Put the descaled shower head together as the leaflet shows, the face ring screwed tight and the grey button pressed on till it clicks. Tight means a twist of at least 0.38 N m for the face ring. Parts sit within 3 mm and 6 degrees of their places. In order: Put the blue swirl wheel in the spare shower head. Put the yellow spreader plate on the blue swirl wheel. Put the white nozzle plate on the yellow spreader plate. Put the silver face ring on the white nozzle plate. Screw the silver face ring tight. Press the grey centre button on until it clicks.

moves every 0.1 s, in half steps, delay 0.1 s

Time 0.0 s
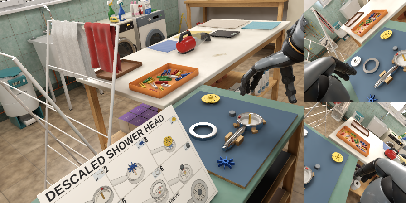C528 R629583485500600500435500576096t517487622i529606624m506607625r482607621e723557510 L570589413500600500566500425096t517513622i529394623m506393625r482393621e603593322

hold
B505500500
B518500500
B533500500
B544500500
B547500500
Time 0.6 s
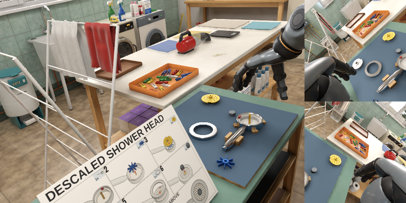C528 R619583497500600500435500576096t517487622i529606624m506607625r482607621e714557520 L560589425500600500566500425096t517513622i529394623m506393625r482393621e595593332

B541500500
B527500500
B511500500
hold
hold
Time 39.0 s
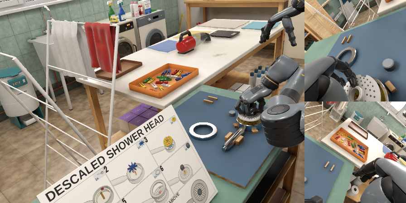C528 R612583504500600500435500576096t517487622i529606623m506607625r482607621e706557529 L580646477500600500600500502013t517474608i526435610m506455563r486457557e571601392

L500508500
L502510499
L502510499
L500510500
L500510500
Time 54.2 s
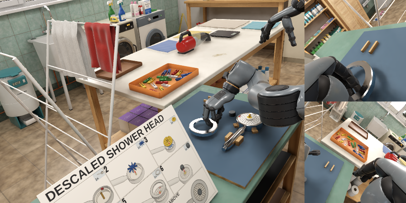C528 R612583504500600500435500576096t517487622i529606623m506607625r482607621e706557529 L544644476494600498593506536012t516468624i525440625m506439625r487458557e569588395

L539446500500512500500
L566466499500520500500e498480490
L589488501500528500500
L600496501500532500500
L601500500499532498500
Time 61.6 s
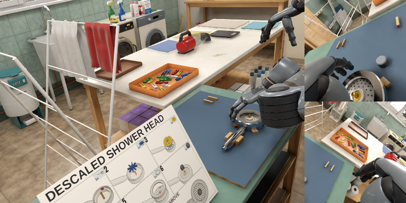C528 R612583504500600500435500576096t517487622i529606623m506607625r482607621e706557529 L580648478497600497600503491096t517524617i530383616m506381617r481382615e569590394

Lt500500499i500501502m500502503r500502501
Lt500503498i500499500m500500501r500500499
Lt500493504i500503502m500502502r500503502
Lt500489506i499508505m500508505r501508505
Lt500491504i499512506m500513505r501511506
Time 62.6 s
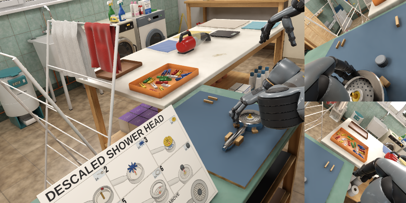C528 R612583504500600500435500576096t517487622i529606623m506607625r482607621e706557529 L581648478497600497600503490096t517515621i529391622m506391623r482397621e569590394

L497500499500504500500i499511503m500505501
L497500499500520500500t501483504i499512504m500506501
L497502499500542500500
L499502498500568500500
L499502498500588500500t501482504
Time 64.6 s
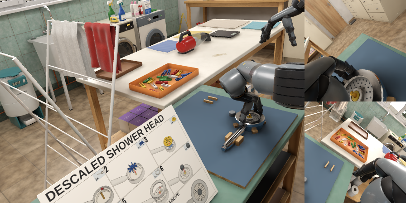C528 R613583504500600500435500576096t517487622i529606623m506607625r482607621e706557529 L580648477500600505413502451096t517513622i529390622m506390623r482396621e569572386

L501502502500610500500
L501502504500610500500e508522600
L501502504498606501500
L503502501498602501500
L503500501498586501500e515508565
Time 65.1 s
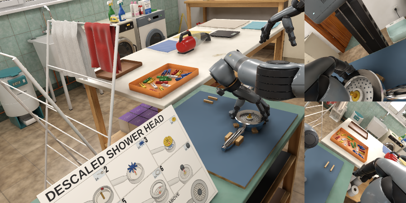C528 R612583504500600500435500576096t517487622i529606623m506607625r482607621e706557529 L580648478504600503412502548096t517513622i529390622m506390623r482396621e571578410

L503500501498566501500
L502500499498542501500
L500500500498518501500
hold
hold
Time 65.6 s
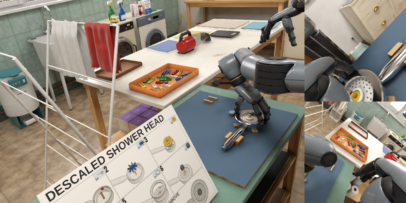C528 R613583504500600500435500576096t517487622i529606623m506607625r482607621e706557529 L580648478505600500440503580096t517513622i529391622m506391623r482396621e573578416

Lt500492502i500506502m500503500
Lt501500500i500499500m500501500
Lt500501499m500499499r500499500
Lt500501499i500499499m500498499r500498500
Lt500502499i500498499m500498499r500497499
Lt500503498i500497498m500497498r500497499
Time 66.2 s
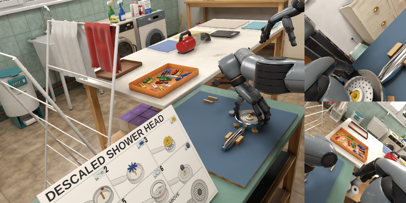C528 R612583504500600500435500576096t517487622i529606623m506607625r482607621e706557529 L580648478505600500440503580096t517515620i530388621m506388622r482394621e573578416

L502500499t500509496i501494495m500493495r499489494
Li501495496m500495496r499489494
Li500497498
Lt500502499m500499500
hold
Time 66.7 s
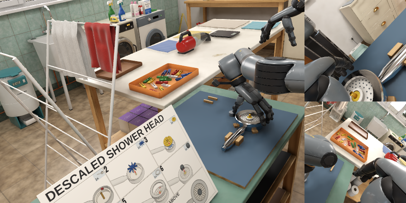C528 R612583504500600500435500576096t517487622i529606623m506607625r482607621e706557529 L580648478505600500440503580096t517524616i530383617m506382618r481382615e573578416

hold
L500500500500490500500
L500498500500470500500
L497498499500446500500
L497498497500424500500e486492454
L499496496500408500500
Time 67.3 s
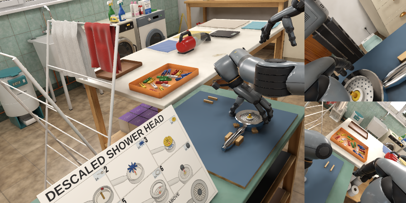C528 R612583504500600500435500576096t517487622i529606623m506607625r482607621e706557529 L580648478504600501414503551096t517524616i530383617m506382618r481382615e571578410

L501496497500398500500e485480420
L501498497501392497500
L501498497502390499500
L500500496502390499500e505466403
L500502496502392499500
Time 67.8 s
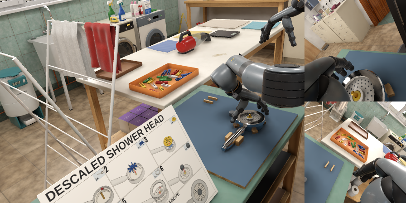C528 R612583504500600500435500576096t517487622i529606623m506607625r482607621e706557529 L579648477500600504416502445096t517524616i530383617m506382618r481382615e569571386

L504500499502404499500
L504498500502424499500e516466448
L504498499503440501500
L502500499501446502500
L504500500500446500500
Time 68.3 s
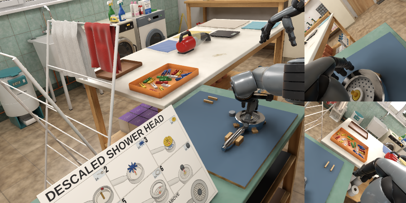C528 R612583504500600500435500576096t517487622i529606623m506607625r482607621e706557529 L580648477498600503463502407096t517524616i530383617m506382618r481382615e573563372

L504498500502448499500
L506498500503450501500
L504500500501448502500
L503502501500438500500
L503502501500424500500
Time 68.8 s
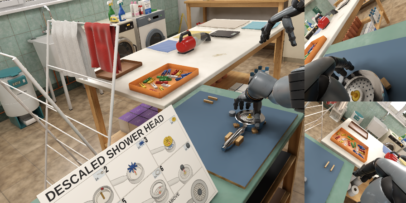C528 R612583504500600500435500576096t517487622i529606623m506607625r482607621e706557529 L580648477496600501515502401096t517524616i530383617m506382618r481382615e573567368

L503500501501412502500
L501498504503400501500
L501498504501394502500
L501502504498398501500e483528597
L501502504498408501500
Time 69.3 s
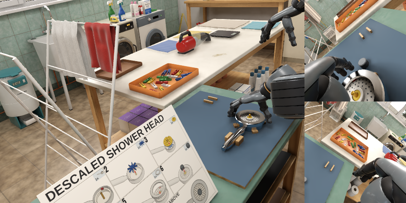C528 R612583504500600500435500576096t517487622i529606623m506607625r482607621e706557529 L581648477496600499588503453096t517524616i530383617m506382618r481382615e569576385

L501500504499428503500
L503502501496450501500
L502502499496476501500
L500500500498494501500
hold
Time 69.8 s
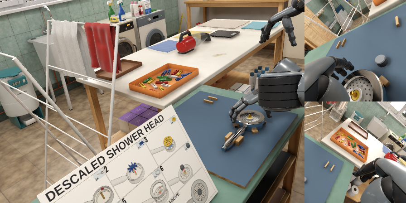C528 R612583504500600500435500576096t517487622i529606623m506607625r482607621e706557529 L581648478496600497600503491096t517524616i530383617m506382618r481382615e569580397

hold
Lt500497501i499505503m500503502r500504502
Lt500491504i499510506m500509505r501510506
Lt500489506i499513507m500512506r501512506
Li499514505m500512505r501512504
Lt500497502i500502501m500511502r501512501
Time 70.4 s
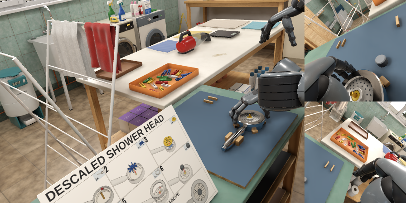C528 R612583504500600500435500576096t517487622i529606623m506607625r482607621e706557529 L580648478496600497600504491096t517516620i529392623m506392624r482395621e569580397

Lt500507497i500502501m500498499r500502500
Lt500499500i500505502m500498499
Lt500493502i499511503m500502500
L502500499500504500500t500491503i499511503
L503502497499520498500e499488481
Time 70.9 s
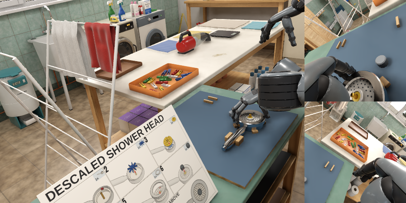C528 R612583504500600500435500576096t517487622i529606623m506607625r482607621e706557529 L580648478496600497599504490096t517518619i529394623m506393623r482397621e569580396

L503502497499542498500t500492503
L503502497500568500500t500493503
L502502495502588499500
L502502495502602499500e515470402
L501502493500606500500
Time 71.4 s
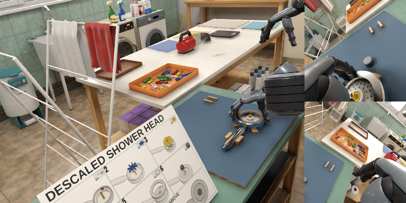C528 R612583504500600500435500576096t517487622i529606623m506607625r482607621e706557529 L580648478495600499571503430096t517517620i529393623m506393623r482397621e570574378

L501502493500602500500t499493502
L500504494501596497500i499511504m500503501e518466458
L498504494501580497500
L498502494502562499500i499512504
L495504493500554500500t500495502
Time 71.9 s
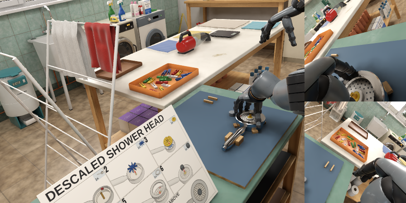C528 R613583504500600500435500576096t517487622i529606623m506607625r482607621e706557529 L581648477496600503503503400096t516516620i529392623m506392624r482397621e573566369

L493504494500552500500
L493504494500550500500
L493504494500552500500e496488532
L496504495498554501500
L496504495498554501500
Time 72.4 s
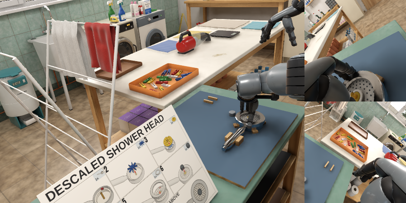C528 R613583504500600500435500576096t517487622i529606623m506607625r482607621e706557529 L580648477498600505455503411096t517516620i529393623m506393624r482397621e573562375

L496506495497564499500
L494504496497586499500
L493504499500604500500e485534581
L494504500500610500500
L494504500500610500500
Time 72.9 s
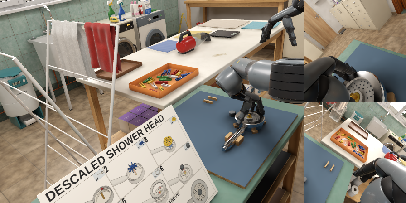C528 R613583504500600500435500576096t517487622i529606623m506607625r482607621e706557529 L580648477502600505403503477096t516517620i529393623m506393624r482397621e569570392

L494504500498610501500e508524600
L494502502498608501500
L495502504498600501500t501494503
L495502504500586500500e516510562
L494502502500568500500t500492503r500501500
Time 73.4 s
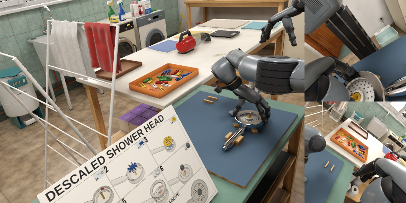C528 R613583504500600500435500576096t517487622i529606623m506607625r482607621e706557529 L580648478506600501425504566096t517517620i529394623m506393624r482397621e572575414

L496502501499544503500
L497502503499520503500t501483504i499517503m500510501r500505500
Lr501508500
L496500501i499517503m500510501
Li499518503r500503500
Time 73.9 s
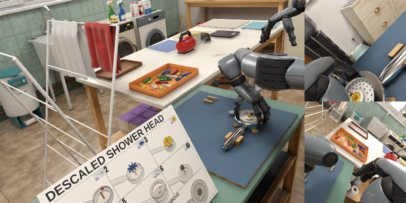C528 R613583504500600500435500576096t517487622i529606623m506607625r482607621e706557529 L580648478505600499440504580096t517516621i529395623m506394624r483403621e574576417

Lt500492502i499509502m500505501r500501500
Lt500499500i500501500m500501500r500499500
Lt500501500i500499500m500499500r500499500
Lt500502499i500499499m500499500r500498500
L498500501t500502499i500499499m500499500r500498500
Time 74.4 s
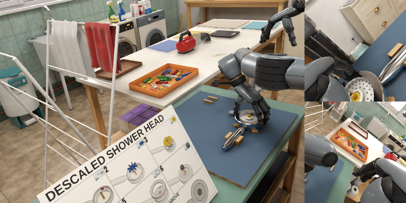C528 R613583504500600500435500576096t517487622i529606623m506607625r482607621e706557529 L580648478505600499440503580096t517517620i529392622m506392624r483400621e574576417

Lt500502499i500498498m500498499r500497500
Lt500506497i501491495m500493496r499490498
Lt500509495i502485491m500491494r499486495
Lt500506497i501489494m500492495r499487495
Lt500502499i500496498m500496498r499492496
